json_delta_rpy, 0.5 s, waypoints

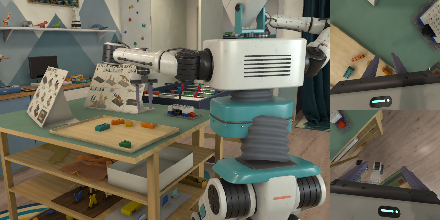R 369 -218 232, 0 0 -100, -2 -100 0, 128. L 509 327 82, 1 0 -100, 1 -100 0, 48. Base. Camera -982 537 394, 96 -20 -22, -21 -98 -2

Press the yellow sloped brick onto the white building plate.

{"right": {"position": {"x": -0.1, "y": 0.0, "z": 0.0}, "rotation": {"roll": -0.1, "pitch": 0.0, "yaw": 0.0}}, "left": {"position": {"x": -61.9, "y": 86.3, "z": -25.3}, "rotation": {"roll": 0.2, "pitch": 0.6, "yaw": -15.9}}, "base": {"forward": 0.1, "left": 0.0, "turn_left": 0.0}}
